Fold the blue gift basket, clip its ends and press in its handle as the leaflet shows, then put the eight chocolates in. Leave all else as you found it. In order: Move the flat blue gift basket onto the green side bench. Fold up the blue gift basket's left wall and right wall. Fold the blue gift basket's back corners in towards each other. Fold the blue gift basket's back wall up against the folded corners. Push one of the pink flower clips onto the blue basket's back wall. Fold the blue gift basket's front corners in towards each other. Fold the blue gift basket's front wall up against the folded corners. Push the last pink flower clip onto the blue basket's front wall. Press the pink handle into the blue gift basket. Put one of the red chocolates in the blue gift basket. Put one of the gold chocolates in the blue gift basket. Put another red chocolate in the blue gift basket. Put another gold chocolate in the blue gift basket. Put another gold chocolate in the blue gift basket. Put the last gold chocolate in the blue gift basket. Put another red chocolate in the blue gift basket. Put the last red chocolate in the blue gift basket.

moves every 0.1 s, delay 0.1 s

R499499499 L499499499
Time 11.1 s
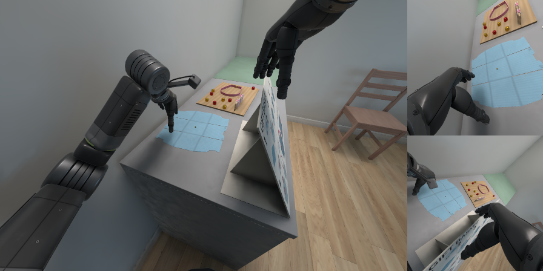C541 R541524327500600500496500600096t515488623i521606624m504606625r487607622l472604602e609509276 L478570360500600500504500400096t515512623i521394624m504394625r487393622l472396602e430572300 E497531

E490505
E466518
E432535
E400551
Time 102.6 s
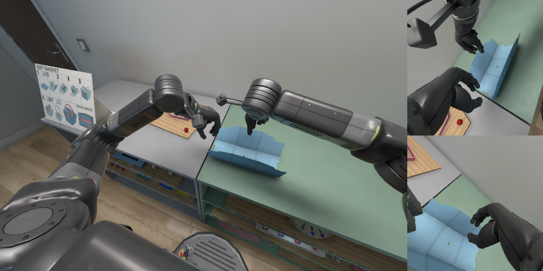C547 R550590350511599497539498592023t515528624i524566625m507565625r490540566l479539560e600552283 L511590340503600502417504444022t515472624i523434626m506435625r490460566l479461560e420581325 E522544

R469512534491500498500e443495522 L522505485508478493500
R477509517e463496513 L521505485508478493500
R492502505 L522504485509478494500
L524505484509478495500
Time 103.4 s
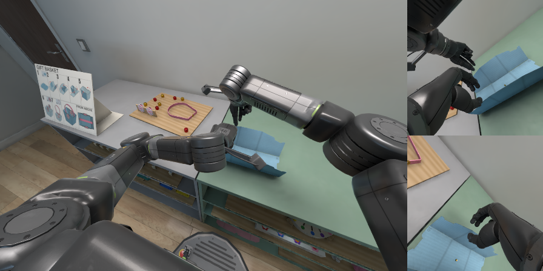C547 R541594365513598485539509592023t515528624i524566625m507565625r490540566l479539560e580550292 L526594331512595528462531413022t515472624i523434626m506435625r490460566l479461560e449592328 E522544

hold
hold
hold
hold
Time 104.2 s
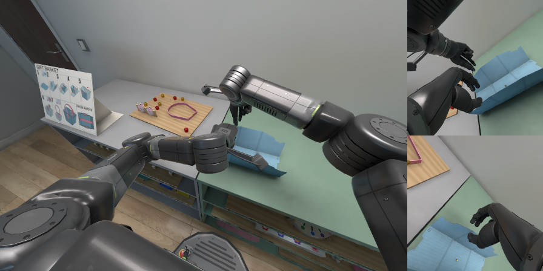C547 R541595365513598485539509592023t515528624i524566625m507565625r490540566l479539560e581550291 L527594331512595528463531412022t515472624i523434626m506435625r490460566l479461560e450592327 E522544

R500506500495499502500 L499506496e495501499
R499514501491499504500 L497513493501500500500
R498518501 L497517494
R499517500 L499517497
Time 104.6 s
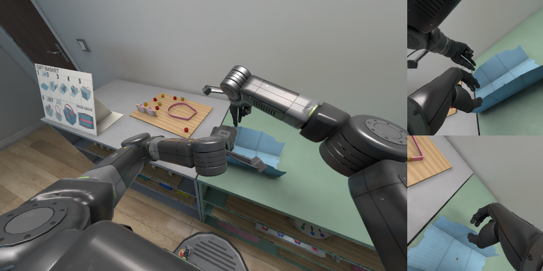C547 R541597365510597479538515591023t515528624i524566625m507565625r490540566l479539560e579551292 L526597330512595529463531412022t515472624i523434626m506435625r490460566l479461560e448593327 E522544

R500515499500500500500 L500516499
R501513499 L501513499
R501508499 L501508499
hold
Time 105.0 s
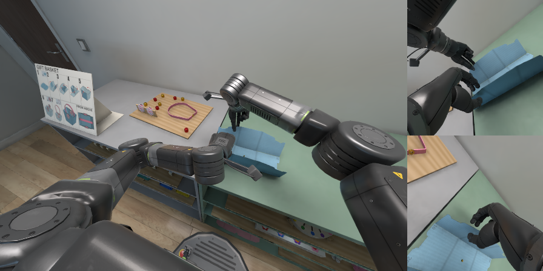C547 R541604365509597477538518591023t515528624i524566625m507565625r490540566l479539560e578555292 L526604329512595529463531412022t515472624i523434626m506435625r490460566l479461560e445596325 E522544

hold
Rt500502500i500497500m500497500 L500499498t500498500i500504500m500502500
Rt500505500i500495500m500495500 Lt500495500i500506500m500504500
Ri500495500m500495500 Li500506499m500504500
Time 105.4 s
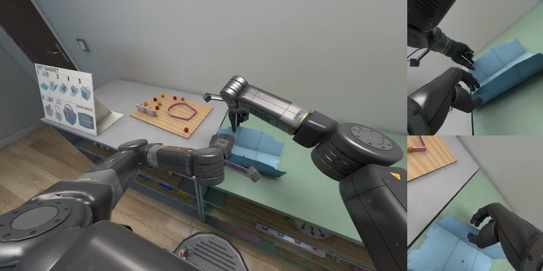C547 R541605365509597477538518591022t515528624i524565625m507565625r490540566l479539560e578556292 L526604329512595529463531412021t515471624i523435626m506435625r490460566l479461560e445596324 E522544

Rt500504500i500495500m500495500 Lt500496500i500506499m500504500
Rt500504500i500495500m500495500 Lt500496500i500505500m500504500
Rt500504500i500495500m500494500 Lt500496500m500504500
Rt500504500i500494500m500494500 Lt500496500i500504500m500505500
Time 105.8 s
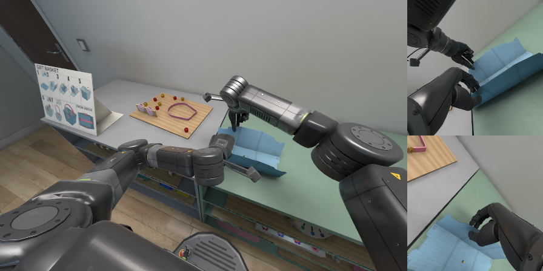C547 R541605365509597477538518591010t515533624i524559626m507558626r490540566l479539560e578556292 L526605329512595529463531412009t515466624i524443625m506440625r490460566l479461560e445596324 E522544

Rt500504500i500494500m500494500 Lt500496500i500505500m500505500
Rt500504500i500495500 Lt500496500i500505500m500505500
Rt500504500 Lt500496500m500505500
Rt500505498i499496498m499496498 Lt501495498i499503498m500501499
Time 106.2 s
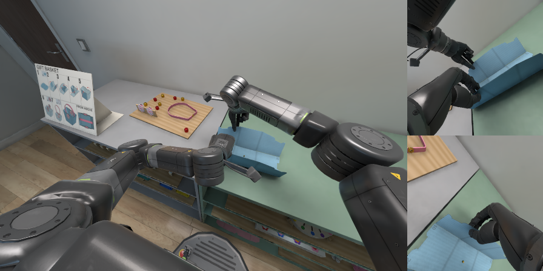C547 R541605365509597477538518591000t515537625i524552626m507552626r490540566l479539560e578556292 L526605329512595529463531412000t515462624i524447626m506446625r490460566l479461560e445596324 E522544

Rt501516494i498492496m499491495r500500498l500501498 L501499499t502485494i498507497m500505497r500499498l500500498
Rt503525488i496488494m498487492r500500497l501500497 Lt503475488i497512494m499509493r500500497l501500497
Rt503527487i496488494m498487492l501500497 Lt503474488i497514494m499511494
Ri497487494m497487492r500500497l501500497 Lm499512493r500500497l501499497
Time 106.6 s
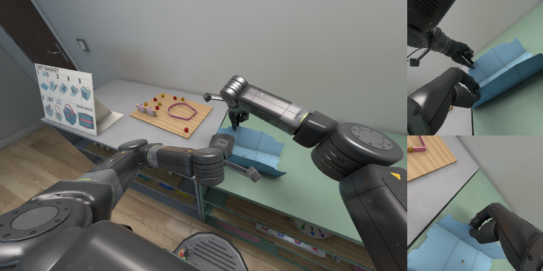C547 R541605365509597477538518591000t515539624i523550625m508551625r490541564l479539558e578556292 L526605329512595529463531412000t515459624i524448625m506447625r490460564l479461558e445596324 E522544

Rr500500497 Lr500500497
Rl500500498 Ll500500498
Ri495488495r500500497l500500498 Lt503474488m498511494r500500497l500500498
hold
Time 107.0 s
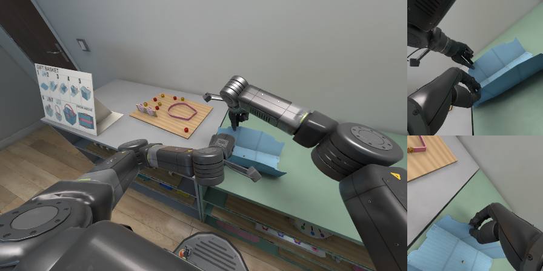C547 R541605365509597477538518591000t516540624i526550625m508551625r490540561l479539555e578556292 L526604329512595529463531412000t515459624i527450625m507448624r491460561l479460555e445596324 E522544

Rt503526488m497486492r500501497l500501498 Lr500499497l500499498
hold
R500497498 L501498499
R500494498502500499500i497487494r499501499l500501499 L501495500t504474488r499499499l500499499
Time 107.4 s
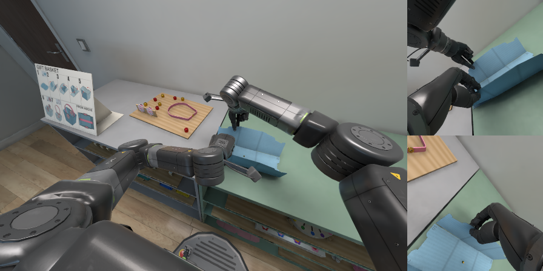C547 R541605365509597477538518591000t515540624i523550625m505551625r490541557l479540553e578556292 L526604329512595529463531412000t515460624i526450625m504447624r491459558l479460553e445596324 E522544

R500492498503499499500 L501493501500501500500
R501492497504496500500 L501492501501504501500i493513494r499499499l500499499
R500493495504491502500r500501499l500501499 L501494502502509502500
R500494494505485503500 L502496502503514503500
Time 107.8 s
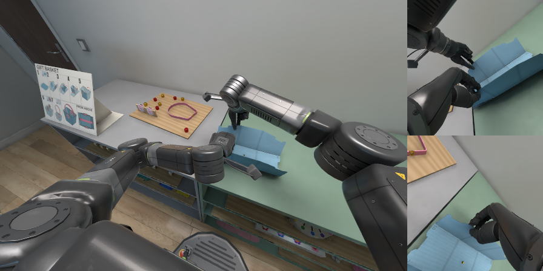C547 R541603365511598481536514592000t515540624i525550625m504550625r490542557l478541552e580555292 L526603330512595529461531413000t515459624i525449625m504448624r490458557l478459552e445595325 E522544

R500496494505480504500e527502490 L502497503504518503500r500498499e473486502
R501497494504477506500e529504489 L502498503505522503500
R501497494503474507500e529507487 L502498503504521503500
R502498494503472508500e528511486 L501499501502513502500
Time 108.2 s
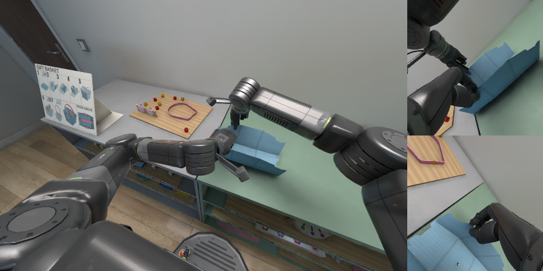C547 R540602364509599490511509599000t516539624i526550625m504550625r490542556l478542551e590556288 L527602332515594531441534427000t514459623i518447626m504449624r490457556l478458551e435590326 E522544

R502497493503471508500e526512485
R503498492503470509500e524513485 Lt504476488i501517492m501508495
R504497492503469509500
R505497493504468509500i494486494m500488493r500501500
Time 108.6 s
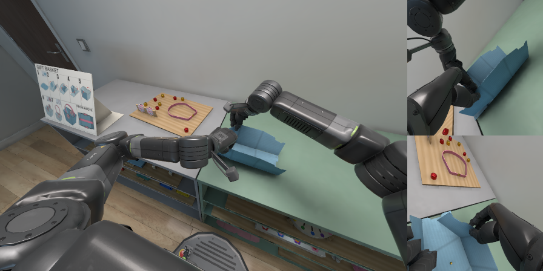C547 R540601362502600495476505597000t516539624i526550625m504550625r490542556l478542551e600560282 L527602332517594531432534435000t514459623i518447626m504449624r490457556l478458551e431588326 E522544

R504498493504468508500 Lt501475488i495514493m500509495
R505499494504468508500
R505498494503469508500t501527487i492486493m497490494
R506498495503470508500
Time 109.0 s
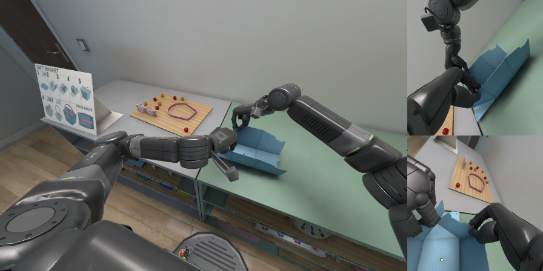C547 R541601359490600499433494574000t517539624i527549625m508550625r490543556l478542551e604566278 L527601332517594531432534435000t516460624i527450625m507448624r490457556l478458551e430588326 E522544

R505499495503471508500
R504499496503473507500
R504499497503476506500 L501498499501503500500
R504499497503480505500 L501498500502511501500
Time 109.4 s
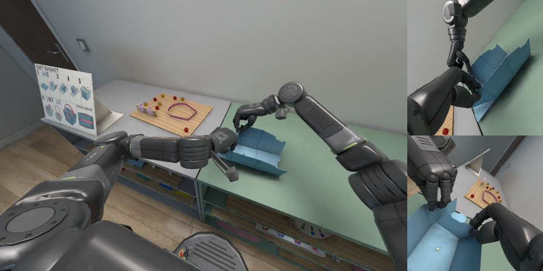C547 R543600358480598497411483541000t517539624i526549625m508550625r490543556l478542551e600571280 L527601332517594531432534435000t516460624i527450625m508448624r490457556l478458551e430588326 E522544

R503499497502485504500 L502498501504519502500
R502499498501492502500 L502499502505525503500
R501499499 L503499501505530504500
L503498501504533505500
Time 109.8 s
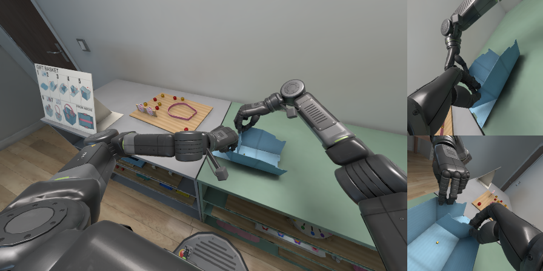C547 R544600357475597495405477521000t517539624i526549625m508550625r490543556l478542551e595570283 L528601333521593531419534453000t516460624i527450625m508448624r490457556l478458551e423584325 E522544

L504497501504534506500
L505497502503534507500t502474488i492513494
L506498502503534507500
L507498501503534508500
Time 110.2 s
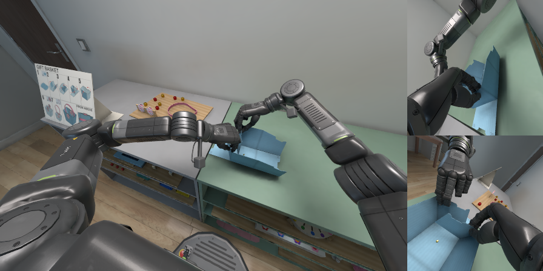C547 R544600357475597495405477521000t517539624i526549625m508550625r490543556l478542551e595570283 L530601334526593525404528497000t516459623i525449625m508448624r490457556l478458551e417573326 E522544

L507498500503534508500
L506497498503533508500
L506497497503531507500
L505498497503528506500
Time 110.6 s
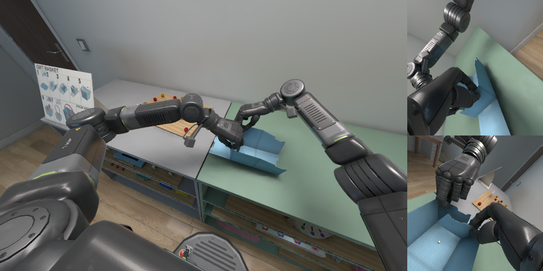C547 R544600357475597495405477521000t517539624i526549625m508550625r490543556l478542551e595570283 L532601334526595517410517541000t515458623i517448625m507449624r490457556l478458551e423567330 E522544

L504498497502521505500
Rt503527487 L502499498501512503500t502476489i502517493
hold
hold
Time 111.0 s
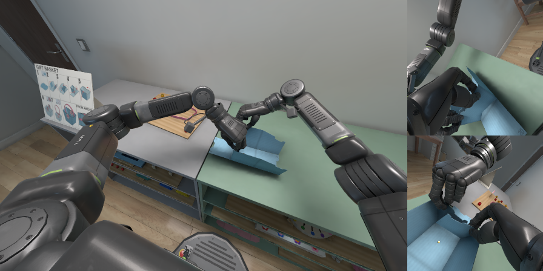C547 R544600357475597495405477521000t517539624i526549625m508550625r490543556l478542551e595570283 L534600333523596512426510566000t516458623i519447626m507449624r490457556l478458551e431567333 E522544

Lt498476488i495517492m498507496
hold
Lt496475488m499506498
hold
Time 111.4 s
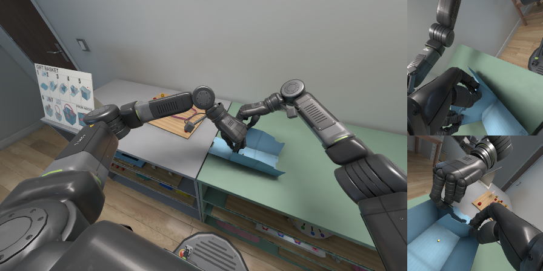C547 R544600357475597495405477521000t517539624i526549625m508550625r490543556l478542551e595570283 L534600333524596512426510566000t519459624i526447626m506450623r490457556l478458551e432567333 E522544

R499498499 L500500499
hold
hold
hold
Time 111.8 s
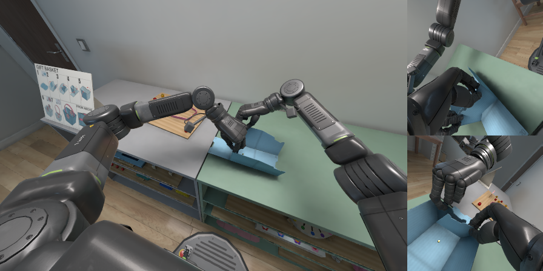C547 R544600357475597495405477521000t517539624i526549625m508550625r490543556l478542551e595570283 L533601333524596512426510566000t519459624i526447626m507450624r490457556l478458551e431568333 E522544

R498499497500503497500t502517493i495491496m498494497 Lt495475488m499505497
R497500496501507495500t500503499i499499499m500499499
R497500496500511495500t500499500i500501500m500501500e514500492
R498500497500513498500t500499500i501501500m500502500e515501491
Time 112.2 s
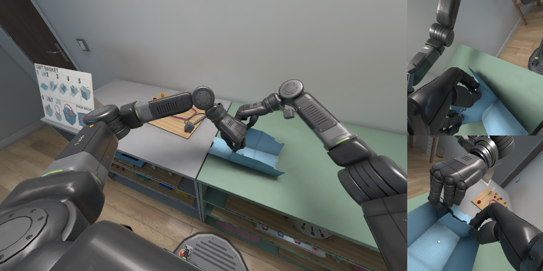C547 R543601356479598497405481527000t517538624i526551625m508550625r490543556l478542551e596570282 L533601333524596512426510566000t519459624i526447626m506450624r490457556l478458551e431568333 E522544

R498499498500509500500t500499500i501501500m500503500
R499500498500504500500t500499500i501502500m501503500 Lt494476488m499504498
R497501493500503500500t500494499i500509500m501510500r500498502l500499502
R495502487500504500500t499494499i499510500m499509500r500497504l500499503
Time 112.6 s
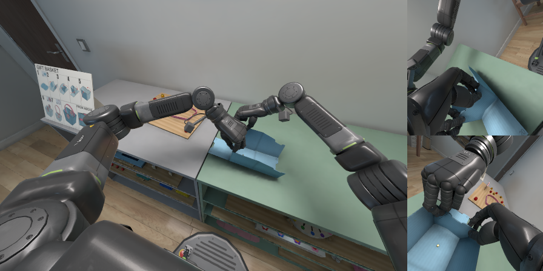C547 R543601356480598498409482537004t516534625i527552625m509553625r490543556l478542551e601571280 L533601334523596512426510566000t519459624i526447626m506450624r490457556l478458551e431568333 E522544

R494502483t499494499i499507500r500498507l501498506
R495501483i498503500m498502500l500499504
R496500488500500500500t499499500i498501500r500500503l500500503
Rt499501500r500500502l500500502
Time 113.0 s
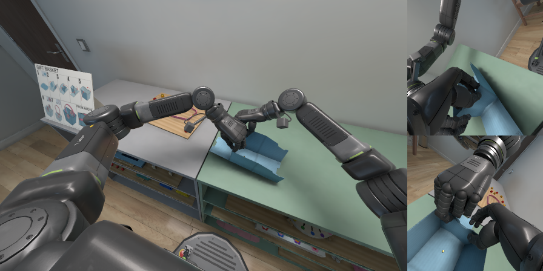C547 R540602351480598499410482540020t515526624i525561625m507561625r490541562l478540556e605573276 L533601333523596512426510566000t518459624i526447626m506449624r490457556l478458551e431568333 E522544

Rt500503500r500500502 Lt494476488m500506497
Rt501501500i500498500m499498500r500500503l501499502
Ri500495500m499496500l501499502
hold
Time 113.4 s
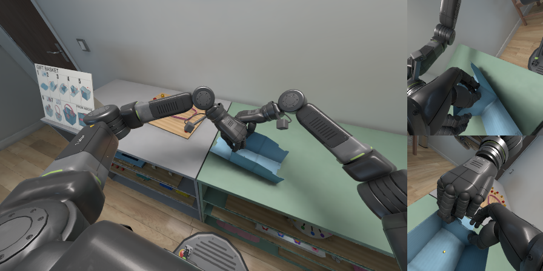C547 R540602350481598499410483540020t514526624i524560625m506560625r490540565l478539559e605574275 L533601334523596512426510566000t517459624i526448626m506449624r490457556l478458551e432568333 E522544

Ri500495500m500496500
Ri500495500m500496500
Ri500495500m500496500
Ri500495500m500496500
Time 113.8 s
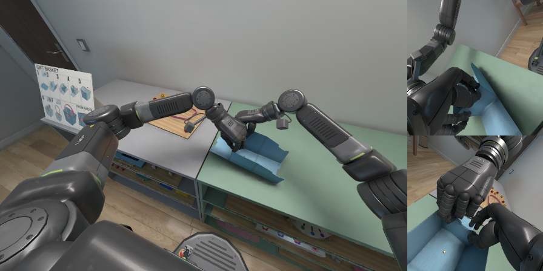C547 R540602350481598499410483540014t515525624i524554626m506555625r490540566l479539560e605574275 L533601334523596512426510566000t517459624i526448626m506449624r490457556l478458551e432568333 E522544

Rm500496500
Rt501508499i499497499m500499499r500500499l500500499 Lt493476488i494517492m500505497
Rt502518496i498494497m500496497r500500497l500500498
Rt503527491i497490494m499492494l501500497
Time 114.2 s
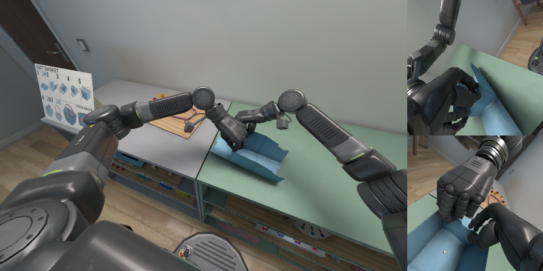C547 R540602350481598499410483540007t515528624i523549625m506552624r490540566l479539559e605574275 L533601334523596512426510566000t515458623i522447626m507449625r490457556l478458551e431568333 E522544

Rt503524491i497491495m499491495r500500497 Lt496477489i499520490
Rt503522491i496488494m499491496r500500497l501501497 L501499499501500500500
R501499499t503521492i496487495r500500497
R501499499r500500497l500500498 Li497519491m499505498
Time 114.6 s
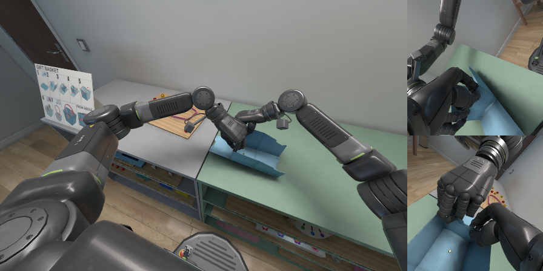C547 R540602350481598499410483540000t515535623i522548624m503548622r490540562l479539556e605574275 L533601334523596513426509566000t515459623i523447626m507449624r490457556l478458551e431568333 E522544

R501499499t503522491r500500497l500500498
Rl500500498 L500499498500500500500t496482492i497514494m499504498
Rr500501497l500501498 L500499498499495499500t498494498i500505498m500501499
L500499498499489497500t500501500i501500500m501500500
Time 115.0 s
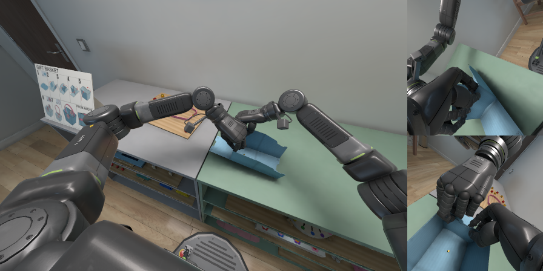C547 R540602350480598499410483540000t516534623i525547624m503547622r490540559l479540553e605574275 L533601334524596513425510566000t515459623i522447626m506449625r490457556l478458551e431568333 E522544

L500499498499486496500t500502500i501499500m501499500e487498496
Rt501523491i494487494r499501499l500501499 L499499498499486496500t500502500i500498500m500499500
L500499499499487497500t500502500i500498500m500498499
L500498499499488497500t500506500i500493500m500494499r500501501l500501501
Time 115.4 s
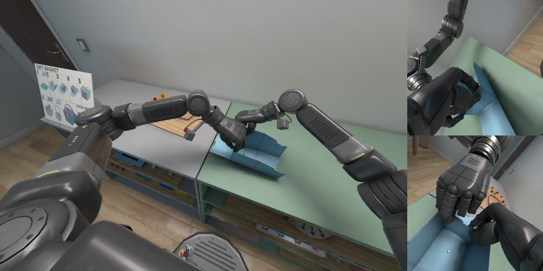C547 R540602350480598499410483540000t515535623i524547625m503547622r490542557l478541552e606574275 L533601333526595516415515550001t515462624i523445626m507446625r490457556l478458551e427567332 E522544

Ri496486493m502492495r500501499l500501499 L500491499499493498500t500509500i500491499m500489499r500500503l500500503
L500484499m499491501r500501504l501502505
L500479499i501496500r500503505l500501503
Rm498495498 L498481500500500500500t500503500i501497500m499497501r500502506l501503504
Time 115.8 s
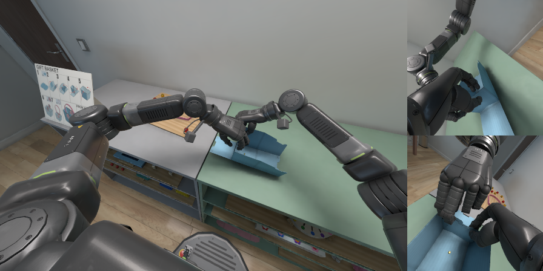C547 R540602350481598499410483540000t515534623i522547624m507547622r490542556l478542551e606574275 L533597334526595517411517543019t515470624i523436625m507436625r490458559l478460555e424566331 E522544

R501498498 L485486507496500498500t500507500i501493500m500493500r500500503
R500497498 L471494515492501496500r500499503l501501503
R500496499i497488494m499492495r500501500 L463505521490501495500r500500502
R499496500 L464513523490501495500e475510484
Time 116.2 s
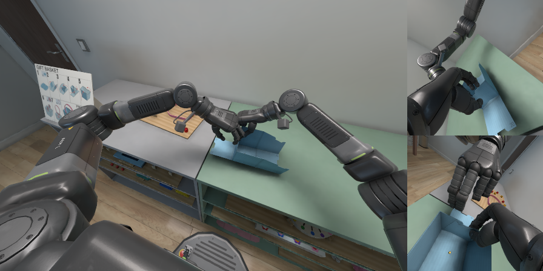C547 R540602350480598499410482540000t514535623i522546624m505548624r490542556l478542551e605574275 L528592337529595512412522542030t515475624i524431625m506431625r490459564l479462558e419565329 E522544

L469521522490501496500l500499501
L474526521490501496500
L479532517490501495500
R501499498m501491494 L484536515491501495500
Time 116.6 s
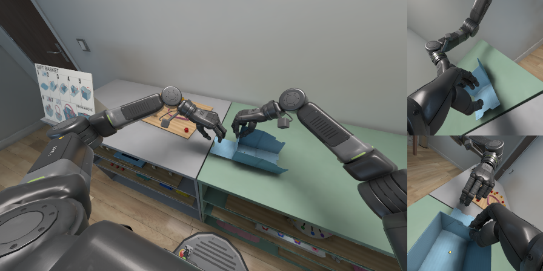C547 R540601350481598499410483540000t514535623i523546624m504548623r490543556l478542551e606573275 L514602347536593496415535539033t515477624i524429625m507429625r490459565l479461559e411570324 E522544

L490540510491501495500
L496539505491501496500
L499526501494501498500e508513500
L501509500e504503501
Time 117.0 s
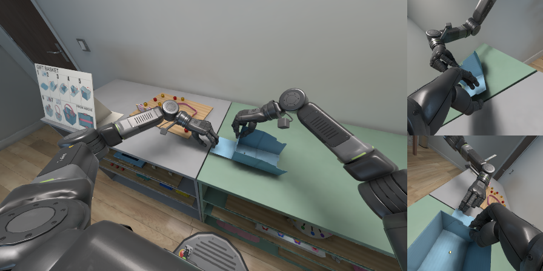C547 R540601350481598499410483540000t514534623i523546624m503547623r490543556l478542551e606573275 L511618350542589483418545534033t515477624i524429625m507429625r490459565l479461560e413580321 E522544

Le500498501
L500498498500500500500
Ri496487493m502491494
hold
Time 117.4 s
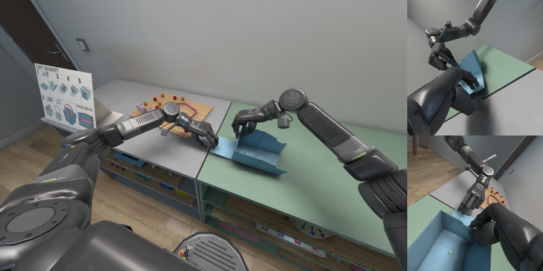C547 R540601350481598499410483540000t514534623i523546624m503547623r490543556l478542551e606573275 L511618350542589482418546534033t515477624i524429625m507429625r490459565l479461560e413580321 E522544

L504501496
Rm499494497 L511502492500499500500
L517503489
L517501491501499500500
